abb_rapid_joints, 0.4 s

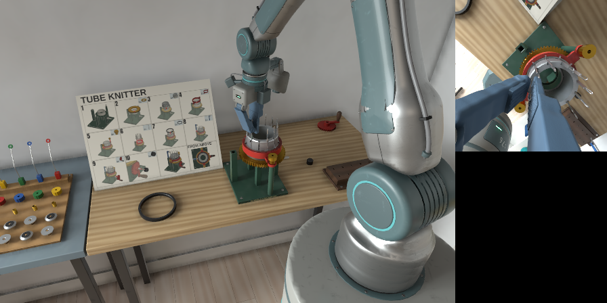R joints -29 20 118 1 41 163, 432 228 210, 1 2 -100, 72 -69 0, 4. Torso joints 187. Base. Camera -370 258 727, 80 4 -60, 4 -100 -3
MoveAbsJ [-29.3,19.8,118.2,0.8,40.9,162.6], vmax, fine, tool0;
g_MoveTo 3.9;
Set_torso [187.3];
Set_base [0.0,0.0,0.0];

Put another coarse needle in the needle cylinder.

MoveAbsJ [-29.3,22.1,119.0,0.9,37.8,162.0], vmax, fine, tool0;
g_MoveTo 0.0;
